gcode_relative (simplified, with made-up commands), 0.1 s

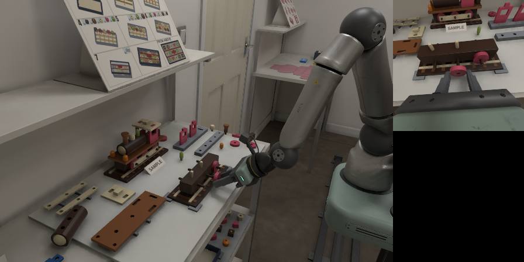R 450 282 46, 78 0 -63, 0 -100 0, 38. Base. Camera 167 1047 591, 40 -81 -43, -89 -46 4

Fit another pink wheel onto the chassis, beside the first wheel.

G91 G1 X0.5 Y0.0 Z-0.2 A0.0 B0.0 C0.0 S32.5
